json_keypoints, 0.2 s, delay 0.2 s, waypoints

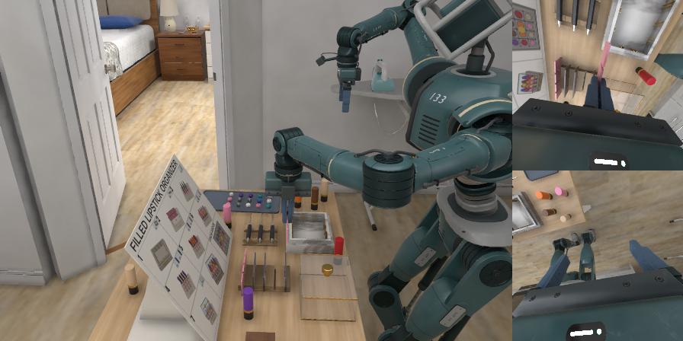R 307 -281 305, 0 0 -100, 0 -100 0, 110. L 477 177 142, 0 1 -100, -100 -4 0, 2. Base. Camera 462 1108 736, 9 -89 -44, -100 -9 -1
{"right": {"points": [307.1, -281.3, 424.7, 307.2, -216.4, 304.7, 307.1, -346.4, 304.7]}, "left": {"points": [476.6, 176.1, 262.2, 465.7, 176.3, 142.2, 487.7, 177.1, 142.2]}, "base": [0.0, 0.0, 0.000]}

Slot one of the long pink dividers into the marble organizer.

{"right": {"points": [307.2, -281.3, 424.6, 307.2, -216.3, 304.6, 307.2, -346.3, 304.6]}, "left": {"points": [444.8, 78.5, 251.2, 433.9, 78.1, 131.3, 453.9, 78.8, 131.1]}, "base": [0.3, 0.2, 0.000]}
